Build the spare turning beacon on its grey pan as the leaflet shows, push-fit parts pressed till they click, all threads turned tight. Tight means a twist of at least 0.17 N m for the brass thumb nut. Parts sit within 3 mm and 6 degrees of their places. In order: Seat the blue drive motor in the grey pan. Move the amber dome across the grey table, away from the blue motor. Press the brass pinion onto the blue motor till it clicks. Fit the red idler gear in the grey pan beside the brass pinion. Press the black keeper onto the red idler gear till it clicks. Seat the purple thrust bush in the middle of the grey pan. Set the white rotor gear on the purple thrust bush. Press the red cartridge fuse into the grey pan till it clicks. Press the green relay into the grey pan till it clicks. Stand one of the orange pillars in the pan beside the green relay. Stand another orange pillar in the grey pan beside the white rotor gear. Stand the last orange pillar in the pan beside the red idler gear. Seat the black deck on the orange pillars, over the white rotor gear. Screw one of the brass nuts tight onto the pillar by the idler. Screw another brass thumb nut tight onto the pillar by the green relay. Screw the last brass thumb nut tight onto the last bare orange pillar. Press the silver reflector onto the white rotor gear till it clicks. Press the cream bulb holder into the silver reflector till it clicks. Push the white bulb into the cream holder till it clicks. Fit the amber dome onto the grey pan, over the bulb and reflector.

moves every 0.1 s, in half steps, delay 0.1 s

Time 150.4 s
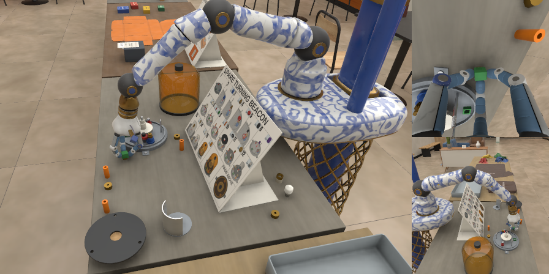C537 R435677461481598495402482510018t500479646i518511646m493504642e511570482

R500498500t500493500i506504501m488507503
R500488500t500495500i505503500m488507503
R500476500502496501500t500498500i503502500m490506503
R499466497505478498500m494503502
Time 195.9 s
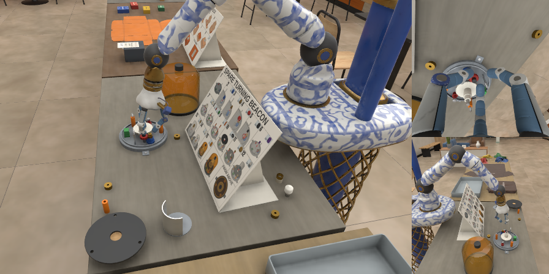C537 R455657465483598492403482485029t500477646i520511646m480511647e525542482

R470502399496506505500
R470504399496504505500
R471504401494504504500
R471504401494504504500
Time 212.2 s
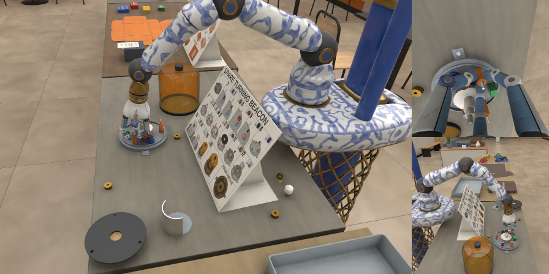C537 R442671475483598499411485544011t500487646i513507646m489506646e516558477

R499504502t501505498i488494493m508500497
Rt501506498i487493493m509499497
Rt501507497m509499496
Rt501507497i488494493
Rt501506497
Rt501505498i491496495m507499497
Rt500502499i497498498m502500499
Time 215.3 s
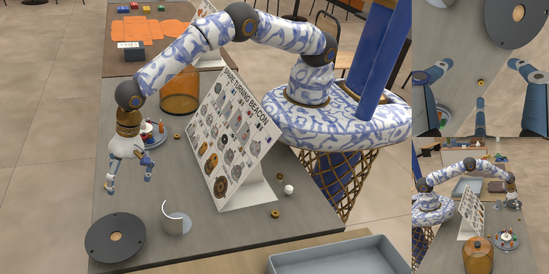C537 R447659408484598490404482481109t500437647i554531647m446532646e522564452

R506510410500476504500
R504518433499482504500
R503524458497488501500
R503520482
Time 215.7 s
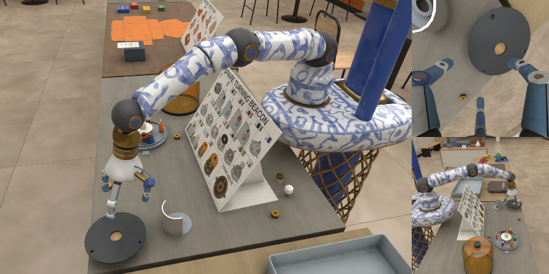C537 R448663391483598488408480466109t500437647i554531647m446532646e523577444

R500514494
hold
R499502502
hold
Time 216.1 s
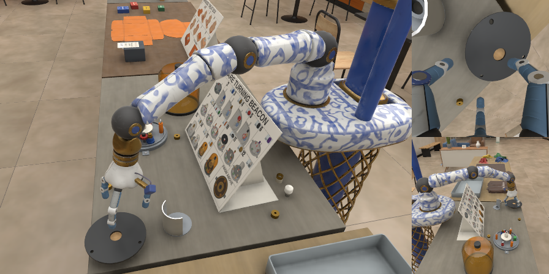C537 R448665389483598487409480464109t500437647i554531647m446532646e523582442

hold
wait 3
R500502500
R501506498
R501510498
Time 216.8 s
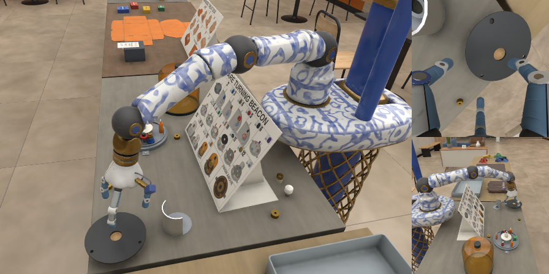C537 R448666390483598487409480465109t500437647i554531647m446532646e523582443

R501510498
R501510498
R501512498
R501512498
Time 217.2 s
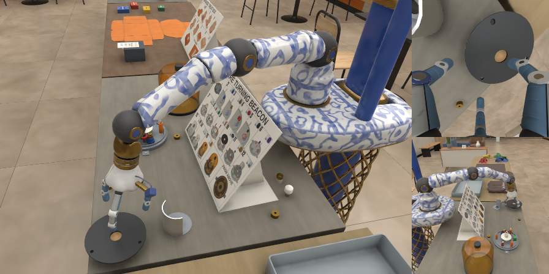C537 R448668389483598487409480465109t500437647i554531647m446532646e523583442

R503510499
R503510499
R501510498
R501512498
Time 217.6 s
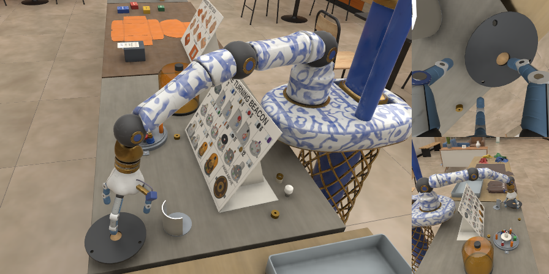C537 R449670389483598487409480465109t500437647i554531647m446532646e523585442

R500512500
R500510500
R500510500
R500508500
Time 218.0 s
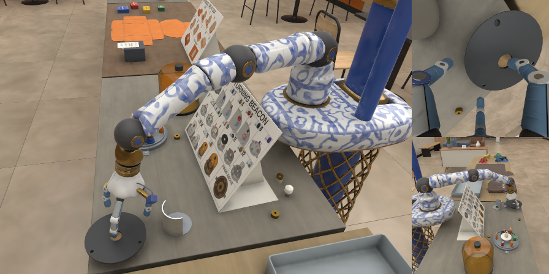C537 R449673388483598487409480465109t500437647i554531647m446532646e523587442

R500506500
R500504500
R500504500
R499504502
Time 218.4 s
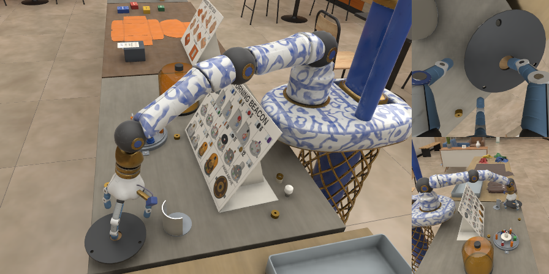C537 R449674388483598487409480465109t500437647i554531647m446532646e522589441

R499504502
hold
R500502500
R500504500
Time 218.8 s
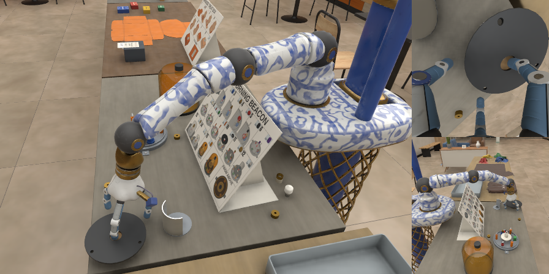C537 R449675389483598487409480464109t500437647i554531647m446532646e522590442

hold
R502506501
hold
R500500500
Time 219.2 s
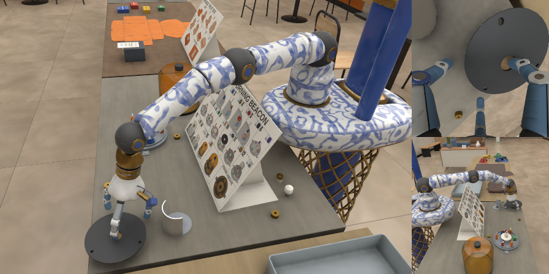C537 R449675389483598486409479465110t500437647i555532646m446532646e522589442

hold
hold
hold
hold
hold
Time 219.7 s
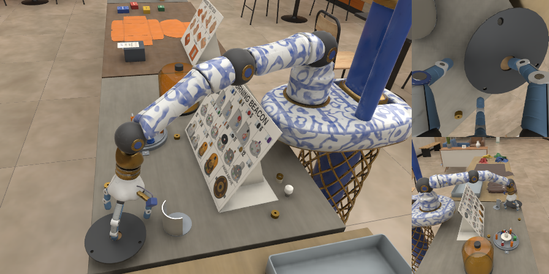C537 R448675389483598487409480465110t500437647i555532646m446532646e522590442

R502500501
R503502503i499499501
R504502506
R505502510
R504504512
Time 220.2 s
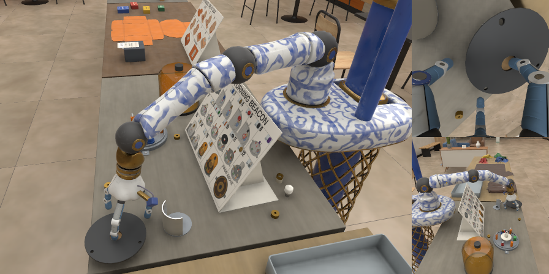C537 R449675389483598486409479465111t500437647i556533647m446532646e522588442

R505502515
R507502515i496496501
R506502517
R508504518i495495500
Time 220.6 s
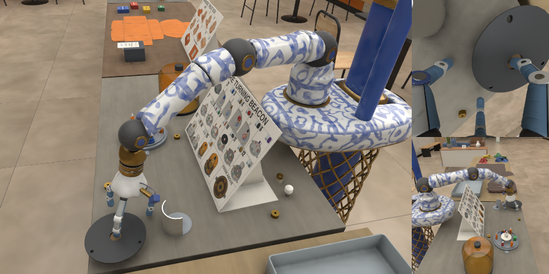C537 R450676392483598486409479465112t500437647i557534647m446532646e522583443

R507504520i494495500
R507502520
R506502517i493494501
R506504513i493495501
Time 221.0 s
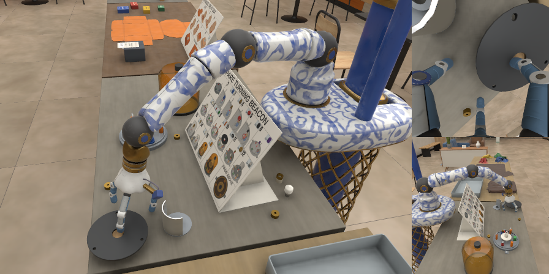C537 R451676395483598486409479465111t500437647i556533646m446532646e522578445

R504504512
R505502510i493494502
hold
R501504503i493494502
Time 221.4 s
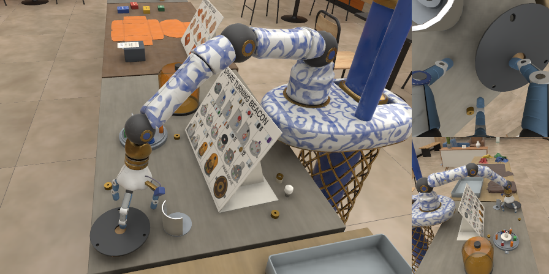C537 R452676398483598486409479465111t500437647i556532646m446532646e522575446

hold
hold
R503504499i493495501
R502504494
R503504493
